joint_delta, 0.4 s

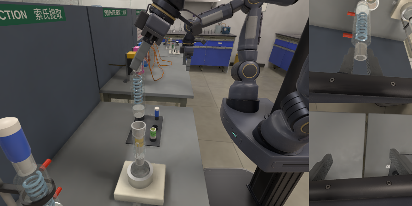R joints 6 -2 -11 109 -21 68 -10, 337 -368 268, 0 0 -100, 0 100 0, 110. L joints -8 20 8 67 -30 69 15, 588 218 443, 50 0 -87, 0 100 0, 22. Torso joints 460. Camera 548 650 561, -2 -88 -48, -100 1 1

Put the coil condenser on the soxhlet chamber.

L529488495506516490467494
